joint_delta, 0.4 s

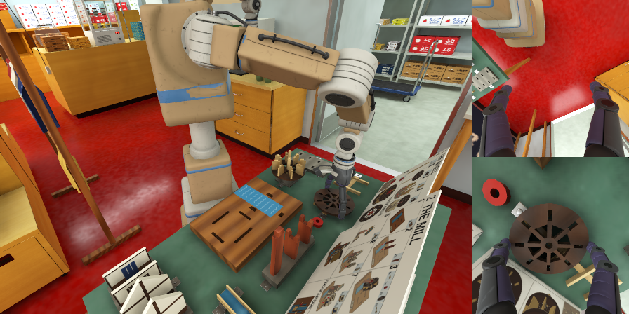R joints 78 38 -122 78 -49 -2 58, 384 -356 27, 0 0 -100, 28 96 0, 125, tips 0 -74 147, 0 68 148. L joints 142 45 -127 124 -73 30 73, 319 316 363, 0 0 -100, -1 100 0, 126, tips 0 75 146, 0 -74 147. Torso joints 619. Base. Camera -70 -834 597, 20 81 -55, 96 -27 -4

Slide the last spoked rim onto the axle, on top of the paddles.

R589523513621424492546485t500512504i500481504 L501500500500499501499500 B500500500
